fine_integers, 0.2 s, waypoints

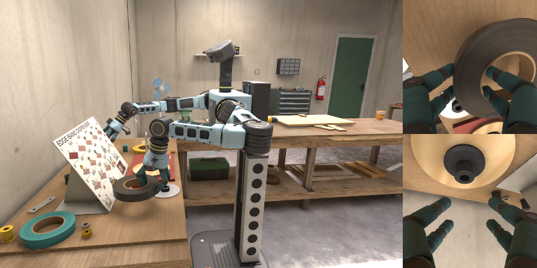R 686 -98 941, 61 27 -74, -40 92 0, 50, tips 19 -33 131, 19 33 131, -19 33 131, -19 -33 131. L 400 404 920, 19 -4 -98, 95 -22 20, 33, tips 17 24 130, 19 -25 130, -19 -26 130, -19 25 131. Base. Camera 336 1197 1322, -13 -96 -26, -99 13 2
68626,-9757,94064,-4884,23699,1888,4980,1852,-3302,13088,1857,3298,13085,-1857,3294,13137,-1857,-3279,13086,40019,40424,92027,23331,18545,1859,3280,1733,2440,12967,1857,-2460,13031,-1857,-2555,13047,-1857,2454,13077,0,0,0

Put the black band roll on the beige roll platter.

68575,-9790,94091,-4885,23696,1895,5019,1852,-3306,13084,1857,3288,13086,-1857,3289,13143,-1857,-3263,13157,41344,34815,97141,25057,15798,1648,1801,1832,-905,11250,1857,2529,9576,-1857,2449,9591,-1857,-2519,9603,3,-5,-1
